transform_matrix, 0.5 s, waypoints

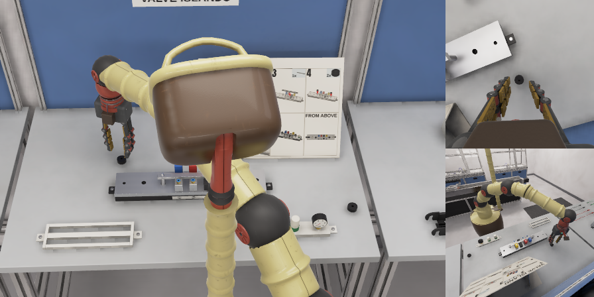R 702 418 67, -1 0 -100, 37 93 0, 46. Base. Camera -616 262 1386, 69 -8 -72, -10 -99 1
matrix: -0.929 0.369 -0.007 0.702 0.369 0.930 0.001 0.418 0.007 -0.001 -1.000 0.067; gripper: 0.046
base: 0.000 0.000 0.000

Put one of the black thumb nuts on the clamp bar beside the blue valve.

matrix: -0.929 0.370 -0.006 0.702 0.370 0.929 0.002 0.417 0.007 0.000 -1.000 0.032
